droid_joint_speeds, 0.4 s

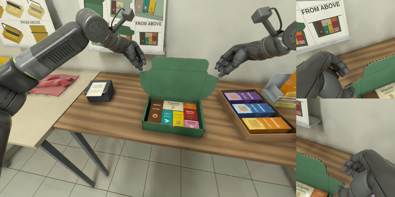R joints 94 43 -57 89 76 -75 52, 620 -166 227, 1 47 -88, 100 -1 0, 31, tips 15 23 124, 21 70 125, 4 70 125, -13 71 122, -27 73 109. L joints 104 43 -72 88 82 -67 56, 622 138 227, -1 -47 -88, -100 0 1, 31, tips 15 -24 125, 21 -70 125, 4 -70 125, -12 -70 122, -28 -73 109. Torso joints 187. Base. Head 11 34. Camera 161 16 475, 72 16 -68, 18 -98 -3

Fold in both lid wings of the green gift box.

[-0.05, -0.01, -0.01, 0.04, -0.04, 0.04, 0.03, 0.75, 0.000, 0.011, 0.000, 0.000, -0.010, -0.001, 0.000, -0.010, 0.000, 0.000, -0.013, 0.000, 0.000, -0.013, 0.001, -0.05, 0.00, -0.01, 0.04, -0.05, 0.05, 0.04, 0.78, 0.000, -0.016, 0.000, 0.000, 0.013, 0.000, 0.000, 0.014, 0.001, 0.000, 0.014, 0.002, 0.000, 0.012, 0.000, 0.000, 0.000, 0.000, 0.000, 0.00, 0.00]
